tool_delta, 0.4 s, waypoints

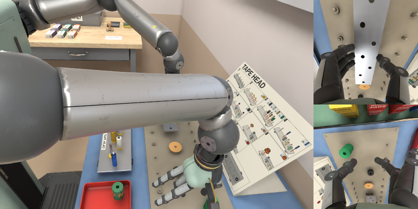R 135 497 246, -1 100 0, -99 -1 -11, 43, tips 0 -31 145, 23 100 131, 0 29 147, -23 103 129. L 82 541 633, -1 100 -1, 99 1 12, 51, tips 0 35 145, 23 -33 147, 0 -33 147, -23 -34 147. Base. Camera 583, 4 63 78, 100 -7 0

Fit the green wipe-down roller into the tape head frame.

R514440504501500501501t500500500i500503497m500500500r500500500 L500500500500500500485t500487498i500507499m500507498r500507499 B500500500
